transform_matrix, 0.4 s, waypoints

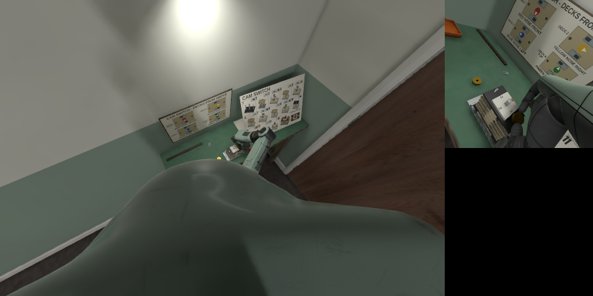R 526 -228 72, 1 2 -100, 76 65 2, 15, tips 22 32 128, 23 78 131, 8 54 76, -14 52 68. Camera 91 -14 965, 44 -10 -89, -22 -98 0
matrix: -0.645 0.764 0.012 0.526 0.764 0.645 0.018 -0.228 0.006 0.021 -1.000 0.072; gripper: 0.015; thumb: 0.022 0.032 0.128; index: 0.023 0.078 0.131; middle: 0.008 0.054 0.076; ring: -0.014 0.052 0.068

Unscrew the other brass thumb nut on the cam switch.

matrix: -0.103 0.994 0.027 0.524 0.995 0.104 -0.002 -0.228 -0.004 0.027 -1.000 0.071; gripper: 0.014; thumb: 0.022 0.033 0.128; index: 0.023 0.080 0.131; middle: 0.008 0.052 0.086; ring: -0.014 0.048 0.077
